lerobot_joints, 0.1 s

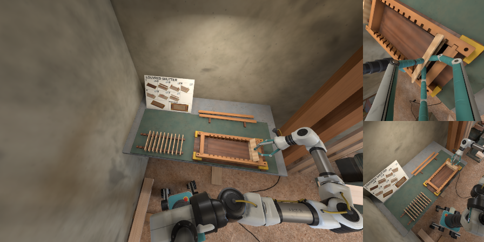R joints 82 112 -92 81 -53 86 -107, 288 -598 99, 13 50 -86, -29 -81 -51, 17, tips 0 -4 198, 17 11 199, -17 11 199. Torso joints 288. Base. Camera 115 -27 997, 50 -10 -86, -21 -98 -1
{"j1.pos": 81.6, "j2.pos": 112.1, "j3.pos": -92.1, "j4.pos": 81.3, "j5.pos": -53.4, "j6.pos": 86.4, "j7.pos": -107.4, "grip.pos": 10, "thumb_x.pos": 0.0, "thumb_y.pos": -4.1, "thumb_z.pos": 198.1, "index_x.pos": 17.3, "index_y.pos": 11.2, "index_z.pos": 199.1, "middle_x.pos": -17.3, "middle_y.pos": 11.1, "middle_z.pos": 199.1, "t1.pos": 288.4, "forward.pos": 0.0, "left.pos": 0.0, "turn_left.pos": 0.0}

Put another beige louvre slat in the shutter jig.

{"j1.pos": 81.8, "j2.pos": 112.9, "j3.pos": -92.9, "j4.pos": 83.0, "j5.pos": -53.3, "j6.pos": 84.4, "j7.pos": -106.8, "grip.pos": 1, "thumb_x.pos": 0.0, "thumb_y.pos": 6.1, "thumb_z.pos": 194.1, "index_x.pos": 15.5, "index_y.pos": 3.8, "index_z.pos": 197.6, "middle_x.pos": -14.5, "middle_y.pos": 3.0, "middle_z.pos": 197.4, "t1.pos": 288.4, "forward.pos": 0.0, "left.pos": 0.0, "turn_left.pos": 0.0}
